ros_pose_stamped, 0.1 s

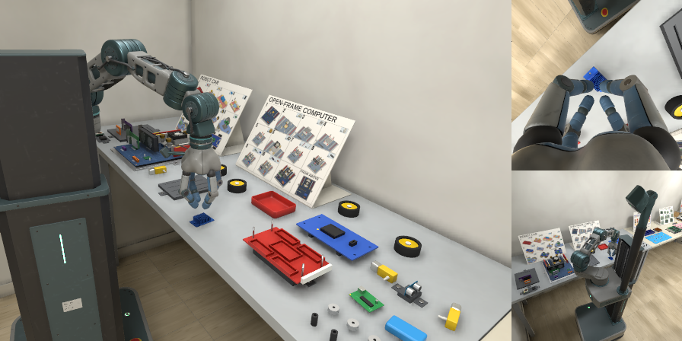R -248 -356 68, 0 0 -100, 26 -97 0, 23, tips 0 -21 158, 20 0 157, 0 21 158, -20 0 158. Base. Camera -1141 -43 558, 81 -44 -39, -45 -89 5
pose: {position: {x: -0.2480, y: -0.3561, z: 0.0676}, orientation: {x: -0.992, y: -0.129, z: 0.001, w: 0.000}}
gripper: {position: 0.0225}
thumb: {thumb_x: 0.0000, thumb_y: -0.0207, thumb_z: 0.1575}
index: {index_x: 0.0204, index_y: 0.0000, index_z: 0.1572}
middle: {middle_x: 0.0000, middle_y: 0.0208, middle_z: 0.1577}
ring: {ring_x: -0.0203, ring_y: 0.0000, ring_z: 0.1578}
base: {forward: 0.0000, left: 0.0000, turn_left: 0.000}

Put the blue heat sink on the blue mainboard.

pose: {position: {x: -0.2477, y: -0.3564, z: 0.0647}, orientation: {x: -0.992, y: -0.129, z: 0.002, w: 0.000}}
gripper: {position: 0.0255}
thumb: {thumb_x: 0.0000, thumb_y: -0.0267, thumb_z: 0.1575}
index: {index_x: 0.0264, index_y: 0.0000, index_z: 0.1572}
middle: {middle_x: 0.0000, middle_y: 0.0268, middle_z: 0.1577}
ring: {ring_x: -0.0262, ring_y: 0.0000, ring_z: 0.1578}
